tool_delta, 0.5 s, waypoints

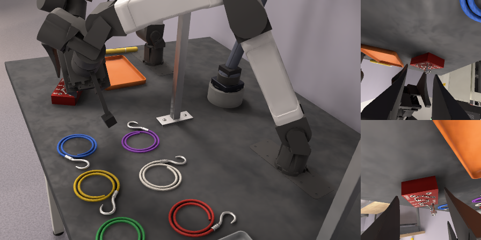R -255 477 920, -1 81 -59, 100 0 -2, 75. L -185 437 758, -28 65 70, -91 5 -42, 45. Camera 1274, 5 55 84, 100 -9 0

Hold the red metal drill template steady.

R507501519 L500500499500500500500
